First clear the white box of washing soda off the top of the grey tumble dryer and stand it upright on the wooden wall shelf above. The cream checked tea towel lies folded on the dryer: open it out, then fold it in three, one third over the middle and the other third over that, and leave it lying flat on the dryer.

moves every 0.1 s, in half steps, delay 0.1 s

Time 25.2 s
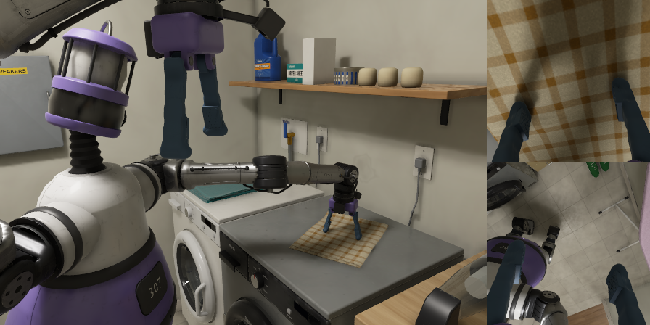C515 R487521348500600500474500404100e418504333 L580644529499600498585500447099e516572486

L468508472482460508500
L465508469481460506500
L464508465481460506500
L461508462478460505500
L459508463480460502500
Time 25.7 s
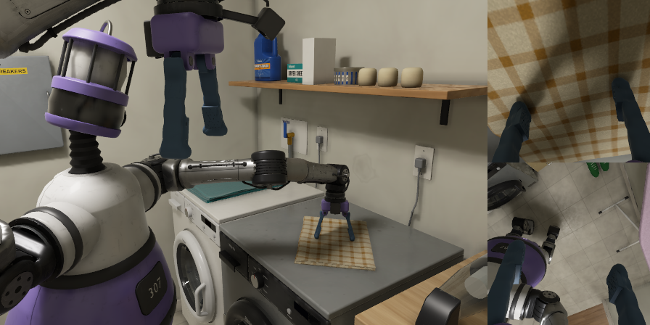C515 R487521348500600500474500404100e418504333 L571644522497598481598500482100e515568482

L459508463480460502500
L458508459479460500500
L455508457480460498500
L453508456480460498500
L451510457482460495500e481464466
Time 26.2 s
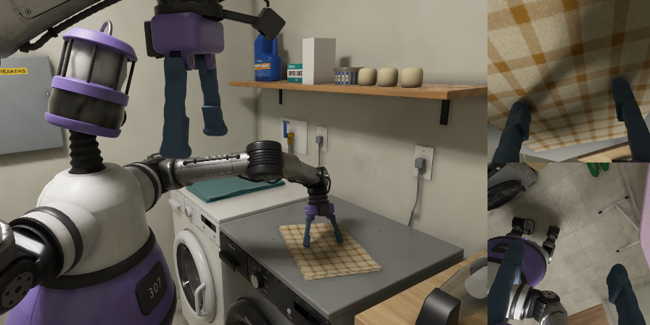C515 R487521348500600500474500404100e418504333 L560644511508593464598499520099e512561473

L453510456483462493500
L453510456484464495500
L456502459484466495500
L478466469491478497500
L503432482497496499495
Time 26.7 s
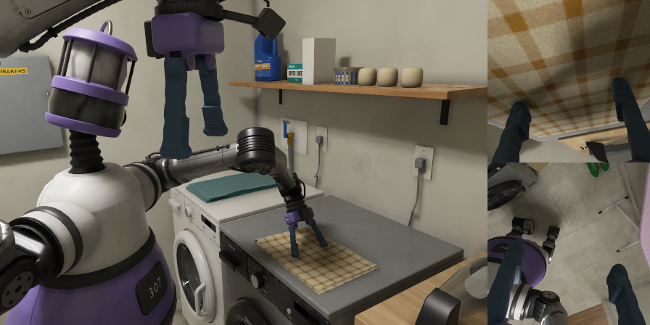C515 R487521348500600500474500404100e418504333 L548643501526586456586501552099e507551465

L513438489505514496497
L516468491509526495492
L517488493512532492500
L513496494514536491493
L509496495514538491500
